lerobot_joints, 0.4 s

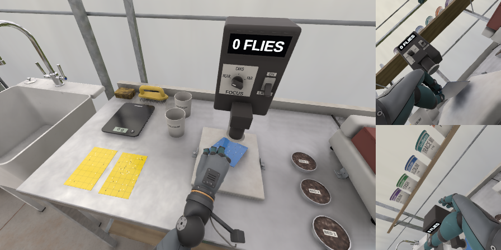R joints 75 61 -1 102 -88 83 -78, 418 -245 501, 35 94 -2, 92 -35 -19, 96, tips 15 -12 123, 21 106 124, 4 106 125, -13 107 122, -28 104 102. L joints -9 1 -38 121 117 29 -140, 447 -19 79, 86 -5 -50, -47 26 -84, 0, tips 16 -38 125, 21 -52 126, 4 -51 125, -13 -47 122, -28 -49 110. Torso joints 700. Camera 134 15 487, 72 16 -68, 22 -98 0
{"right_j1.pos": 74.7, "right_j2.pos": 60.6, "right_j3.pos": -1.2, "right_j4.pos": 102.2, "right_j5.pos": -88.1, "right_j6.pos": 82.8, "right_j7.pos": -78.1, "right_grip.pos": 100, "right_thumb_x.pos": 14.9, "right_thumb_y.pos": -12.0, "right_thumb_z.pos": 123.1, "right_index_x.pos": 21.1, "right_index_y.pos": 105.6, "right_index_z.pos": 124.2, "right_middle_x.pos": 3.9, "right_middle_y.pos": 106.3, "right_middle_z.pos": 125.3, "right_ring_x.pos": -12.6, "right_ring_y.pos": 106.7, "right_ring_z.pos": 121.6, "right_little_x.pos": -28.2, "right_little_y.pos": 104.3, "right_little_z.pos": 102.2, "left_j1.pos": -8.6, "left_j2.pos": 1.3, "left_j3.pos": -38.0, "left_j4.pos": 120.8, "left_j5.pos": 117.5, "left_j6.pos": 29.1, "left_j7.pos": -140.1, "left_grip.pos": 0, "left_thumb_x.pos": 15.9, "left_thumb_y.pos": -37.5, "left_thumb_z.pos": 124.5, "left_index_x.pos": 21.4, "left_index_y.pos": -52.1, "left_index_z.pos": 126.2, "left_middle_x.pos": 4.5, "left_middle_y.pos": -50.7, "left_middle_z.pos": 124.7, "left_ring_x.pos": -12.5, "left_ring_y.pos": -46.9, "left_ring_z.pos": 121.8, "left_little_x.pos": -27.6, "left_little_y.pos": -49.1, "left_little_z.pos": 109.5, "t1.pos": 699.7}

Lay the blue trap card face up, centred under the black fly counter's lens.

{"right_j1.pos": 74.7, "right_j2.pos": 60.6, "right_j3.pos": -1.2, "right_j4.pos": 102.2, "right_j5.pos": -88.1, "right_j6.pos": 82.8, "right_j7.pos": -78.1, "right_grip.pos": 100, "right_thumb_x.pos": 14.9, "right_thumb_y.pos": -12.0, "right_thumb_z.pos": 123.1, "right_index_x.pos": 21.1, "right_index_y.pos": 105.6, "right_index_z.pos": 124.2, "right_middle_x.pos": 3.9, "right_middle_y.pos": 106.3, "right_middle_z.pos": 125.3, "right_ring_x.pos": -12.6, "right_ring_y.pos": 106.7, "right_ring_z.pos": 121.6, "right_little_x.pos": -28.2, "right_little_y.pos": 104.3, "right_little_z.pos": 102.2, "left_j1.pos": -1.4, "left_j2.pos": 2.2, "left_j3.pos": -42.5, "left_j4.pos": 122.7, "left_j5.pos": 133.0, "left_j6.pos": 51.7, "left_j7.pos": -144.2, "left_grip.pos": 13, "left_thumb_x.pos": 15.8, "left_thumb_y.pos": -30.1, "left_thumb_z.pos": 123.4, "left_index_x.pos": 21.4, "left_index_y.pos": -63.1, "left_index_z.pos": 124.5, "left_middle_x.pos": 4.5, "left_middle_y.pos": -61.1, "left_middle_z.pos": 124.8, "left_ring_x.pos": -12.4, "left_ring_y.pos": -56.7, "left_ring_z.pos": 121.7, "left_little_x.pos": -27.6, "left_little_y.pos": -59.8, "left_little_z.pos": 109.5, "t1.pos": 699.6}
